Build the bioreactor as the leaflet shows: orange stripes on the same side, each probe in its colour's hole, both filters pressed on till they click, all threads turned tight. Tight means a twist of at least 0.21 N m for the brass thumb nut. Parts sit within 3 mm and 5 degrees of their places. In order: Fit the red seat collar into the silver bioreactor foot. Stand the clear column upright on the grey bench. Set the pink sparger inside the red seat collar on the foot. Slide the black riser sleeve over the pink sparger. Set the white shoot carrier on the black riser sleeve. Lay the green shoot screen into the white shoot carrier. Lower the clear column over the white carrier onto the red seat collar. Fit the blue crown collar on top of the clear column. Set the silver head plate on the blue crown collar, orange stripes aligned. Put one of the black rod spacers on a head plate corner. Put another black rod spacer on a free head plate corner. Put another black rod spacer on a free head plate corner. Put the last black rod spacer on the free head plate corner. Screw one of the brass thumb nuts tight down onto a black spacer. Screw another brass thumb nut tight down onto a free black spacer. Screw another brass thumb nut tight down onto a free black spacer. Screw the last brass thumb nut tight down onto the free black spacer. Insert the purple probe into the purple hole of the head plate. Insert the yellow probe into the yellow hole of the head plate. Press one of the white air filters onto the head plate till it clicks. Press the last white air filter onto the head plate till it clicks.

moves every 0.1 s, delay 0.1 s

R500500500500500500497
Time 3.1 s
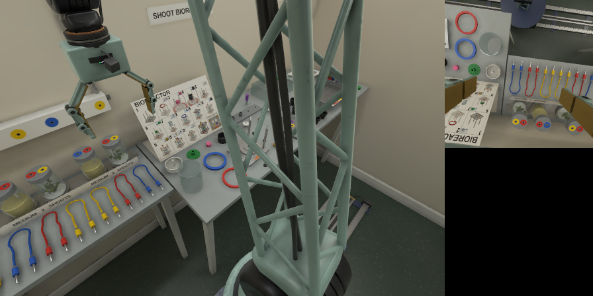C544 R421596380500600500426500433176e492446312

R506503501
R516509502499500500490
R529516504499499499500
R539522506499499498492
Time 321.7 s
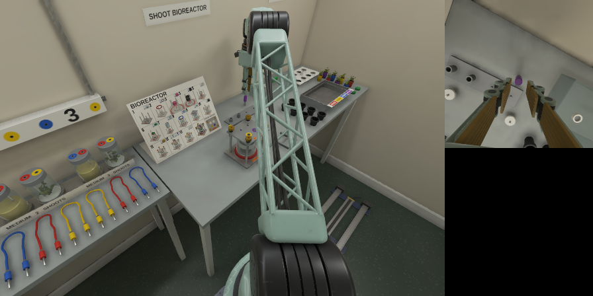C544 R534654545500600500547500588037e532545429

R497523501
R499521500
R501516500
R500513500
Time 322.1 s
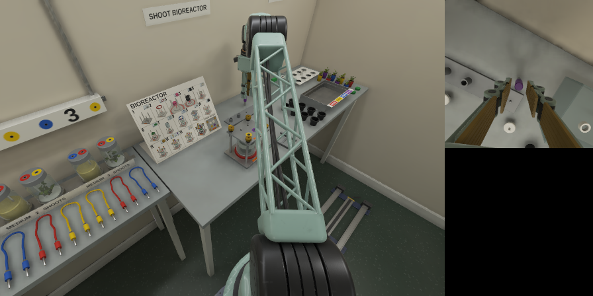C544 R534662545501600500547500588037e532549431

R500508500
hold
hold
R500499500500500500478
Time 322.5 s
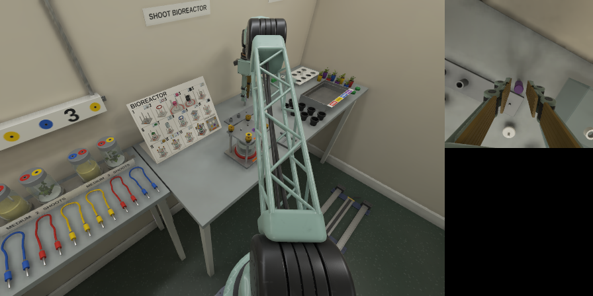C544 R534665545500600500547500588037e532550431

hold
hold
hold
hold
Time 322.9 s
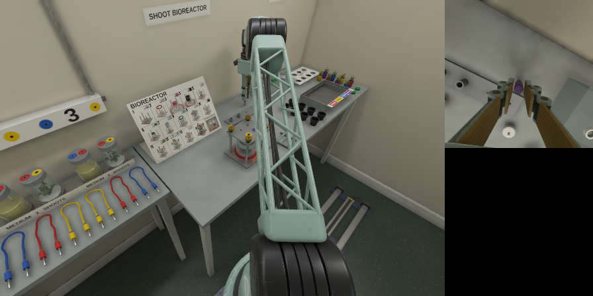C544 R534665545500600500547500588019e532550431

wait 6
R500501500
hold
hold
R500490499
R500478496
R500465485
R500462474
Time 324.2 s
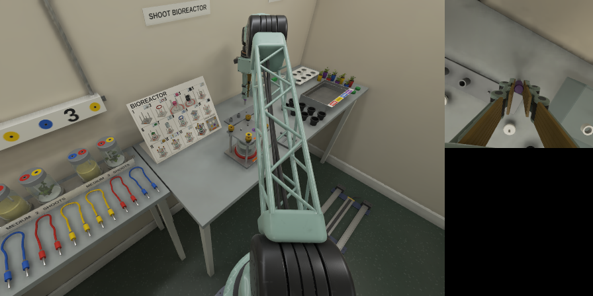C544 R534661544501600500547500588019e532547430

R500461464500499501500
R500464459
R500469456498499500500
R500471455
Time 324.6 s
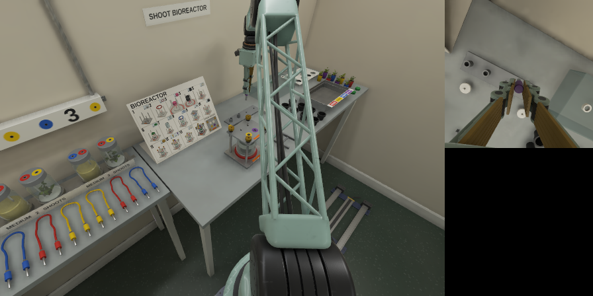C544 R534646530500600503546498589019e532520418

R500473453497499500500
R500475452
R500477451497499500500
R500479451
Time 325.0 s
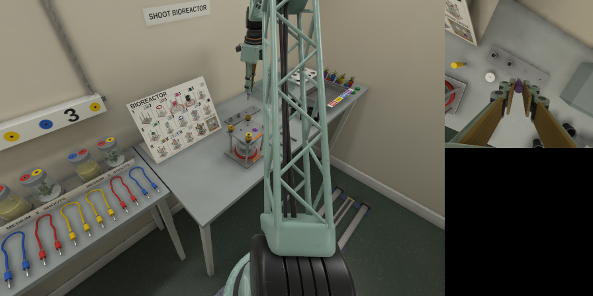C544 R534634510500600503545497589019e532497402

R500479450497499500500
R500481451
R500482450497499500500
R500484449
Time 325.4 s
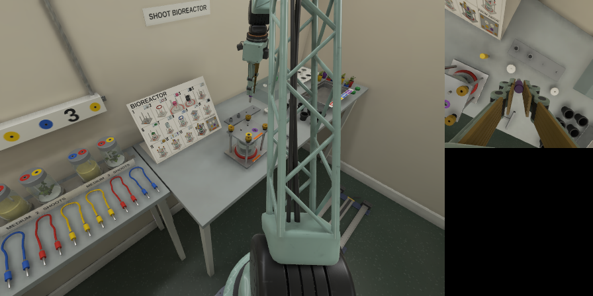C544 R534625489500600503543497590019e532480386

R500485449497499500500
R500487448
R500490448
R500492447497499500500
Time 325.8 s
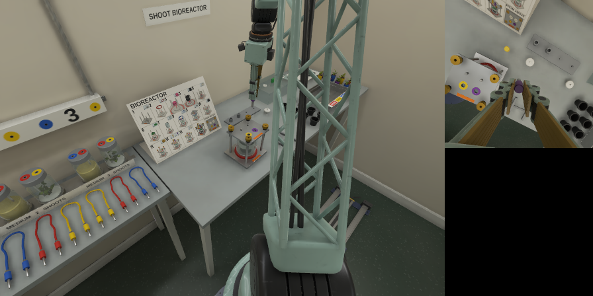C544 R534619467500600503542497591019e532466368

R501496448
R501501449497499500500
R500509456
R500515466
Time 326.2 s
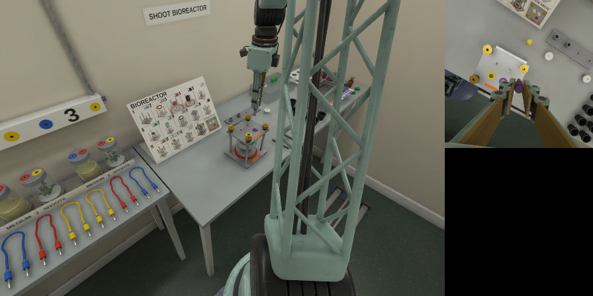C544 R535617444500600502541498591019e532457352

R500518480
R501517491
R500510498
R500503500
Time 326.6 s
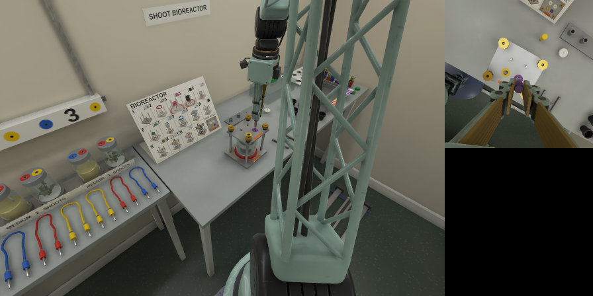C544 R535624434500600501541499591019e532456350

R500499500500499500500
hold
hold
R500504500
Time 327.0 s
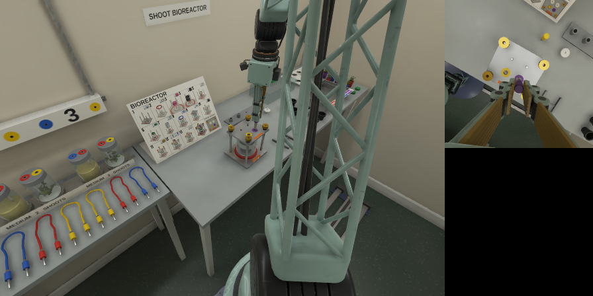C544 R535625434500600500540500592019e532456351

R500508500501500500500
R500509500
R500508500
R500509501
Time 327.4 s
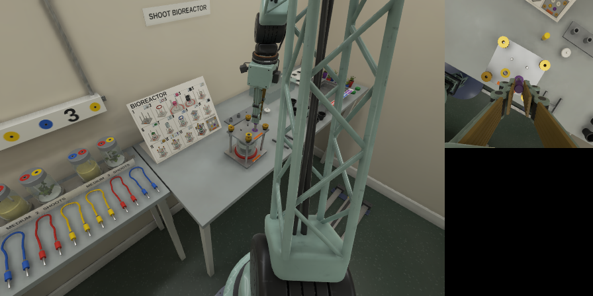C544 R535627434500600500540499592019e532457353

R500512501
R500513500
R500513500
R500512499
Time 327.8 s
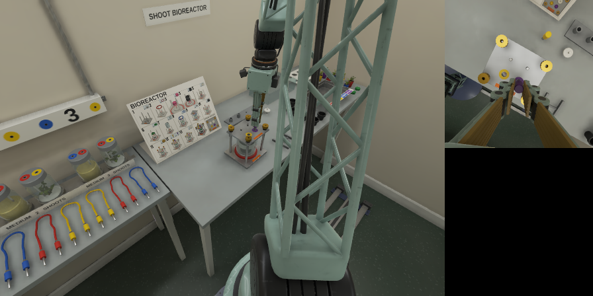C544 R535632434500600500540500592019e532459356

R500511500
R500507500
hold
hold
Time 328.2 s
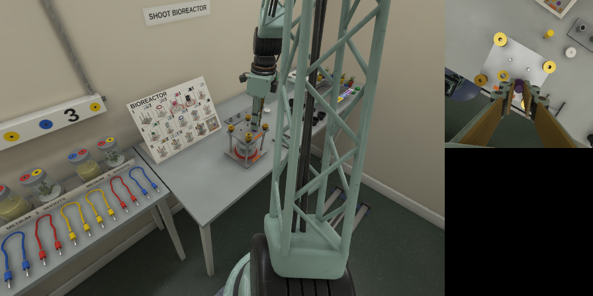C544 R535637434500600500540499592019e532460359

R500501500500500500513
hold
hold
hold
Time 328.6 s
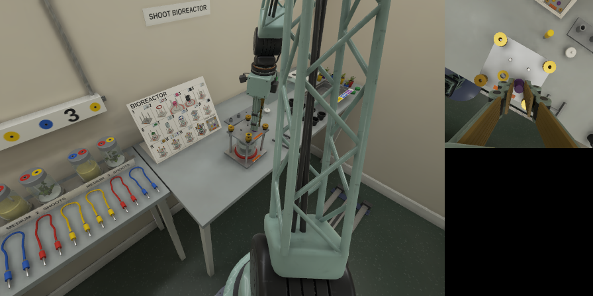C544 R535637434500600501540499592030e532461359

R500494500
R500484500
R498476503
R494474508
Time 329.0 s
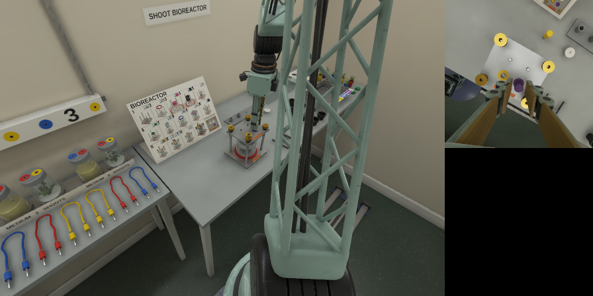C544 R535634434500600501540499592032e532459357

R487480516499499500503
R479488525499497500500
R473501534500497500506
R470511538500497500500
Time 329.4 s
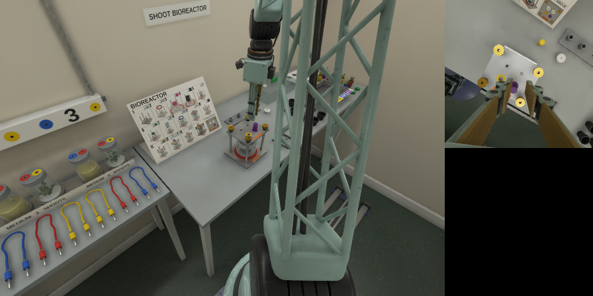C544 R529625440500600500538499592032e529458355

R470520537500496501500
R471526537501496501500
R473531533501497501500
R475536530502498501500
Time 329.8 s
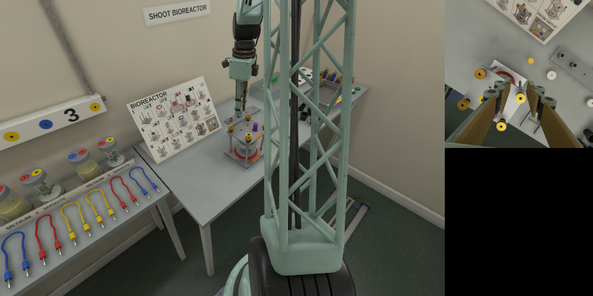C544 R517632456501600499534501594038e522468370

R481539524502498501500
R488537516
R493531508
R497523503
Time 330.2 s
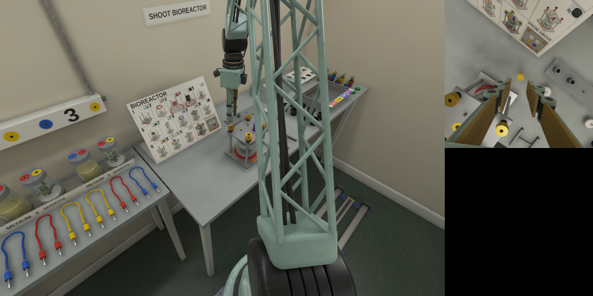C544 R509647466501600498531501595038e517479384

R499514500
R500506500
hold
hold
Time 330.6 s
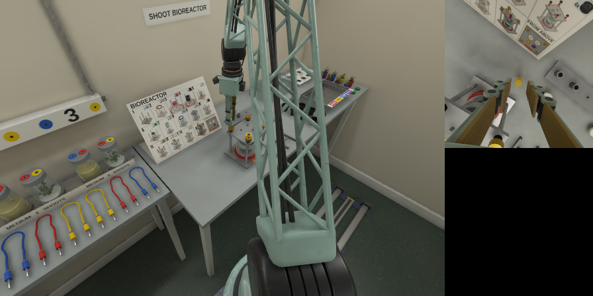C544 R508654467500600500531500595038e517483388

R500509499
R500518499
R500522500
R501520500
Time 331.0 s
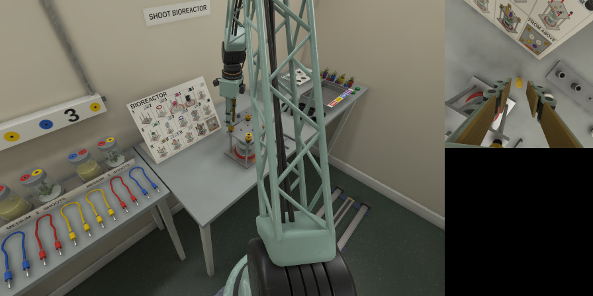C544 R508658467500600500531500595038e517484389

R500516500
R500512501
R500506500
hold
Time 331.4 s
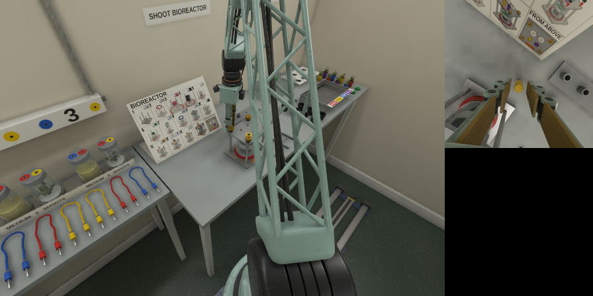C544 R508665467500600500531500595038e516488393

hold
R500500500500499500477
R500500500
R500500500500500500500
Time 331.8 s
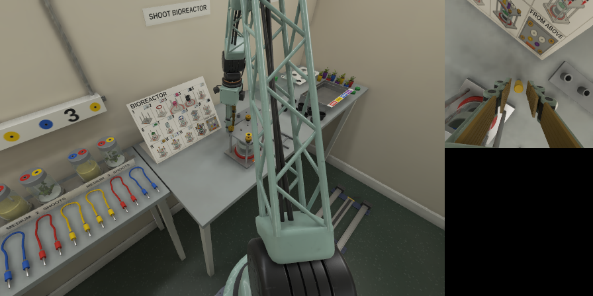C544 R508665467500600500530500595038e516489394

hold
hold
hold
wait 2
R500490500
